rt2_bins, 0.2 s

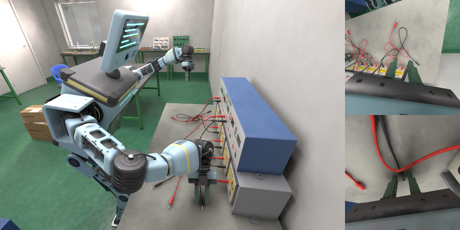R 577 -333 815, 4 -51 -86, 100 7 0, 28. L 474 424 1070, 5 -34 -94, 38 88 -30, 28. Base. Camera 529 -728 1444, -13 85 -51, 99 14 -3

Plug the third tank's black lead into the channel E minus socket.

0 128 129 128 128 128 128 255 128 128 128 128 128 128 191 128 128 128
